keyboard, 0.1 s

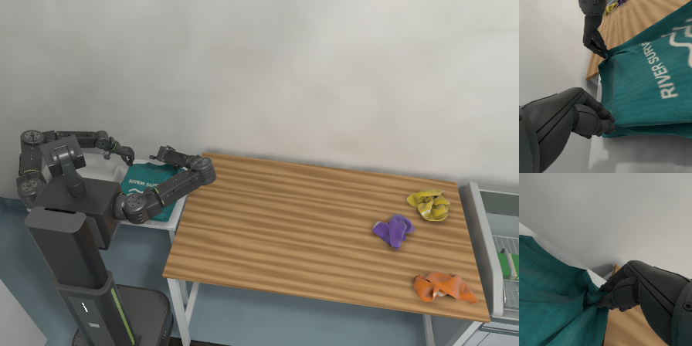R -376 1557 1533, 0 100 0, 29 0 96, 0, tips 10 32 106, 18 42 106, 2 45 108, -10 38 102, -24 40 92. L -609 1557 1547, 0 100 0, -95 0 -32, 0, tips 13 -34 106, 18 -44 106, 4 -33 103, -11 -39 102, -24 -40 92. Base. Camera 1651, 2 72 69, 100 -3 0

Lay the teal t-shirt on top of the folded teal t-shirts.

R> d1 f2 w1 L> f2 w1
